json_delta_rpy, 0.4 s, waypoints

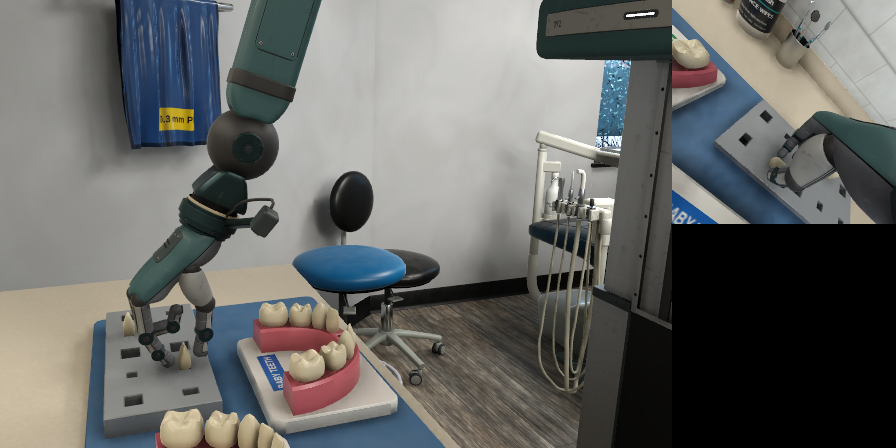R 619 -14 949, -18 -4 -98, 98 2 -18, 10, tips 15 29 125, 15 64 126, 6 44 74. Base. Camera 660 630 1248, -31 -92 -24, -95 32 1

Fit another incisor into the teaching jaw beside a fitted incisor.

{"arm": {"position": {"x": 0.1, "y": 0.0, "z": -1.8}, "rotation": {"roll": 0.0, "pitch": -0.1, "yaw": 0.0}, "grip": 0.04, "thumb": {"thumb_x": 0.0, "thumb_y": 6.0, "thumb_z": 0.0}, "index": {"index_x": 0.0, "index_y": -5.0, "index_z": 0.0}, "middle": {"middle_x": -0.1, "middle_y": 0.0, "middle_z": -0.4}}, "base": {"forward": 0.1, "left": 0.0, "turn_left": 0.0}}
